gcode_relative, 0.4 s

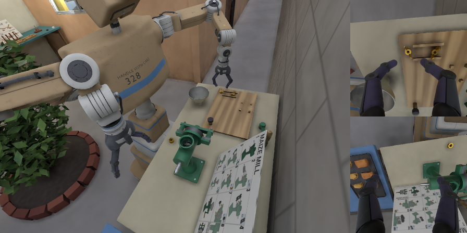R 329 -318 299, 0 0 -100, 0 100 0, 126, tips 0 -74 146, 0 74 147. L 312 415 80, -1 0 -100, 99 15 0, 52, tips 0 35 146, 0 -34 147. Base. Camera 656 -426 754, -48 50 -72, 81 58 -14

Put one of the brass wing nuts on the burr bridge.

T2 G91 G1 X-0.2 Y1.8 Z4.1 A-0.3 B-0.3 C-16.7 S52.0
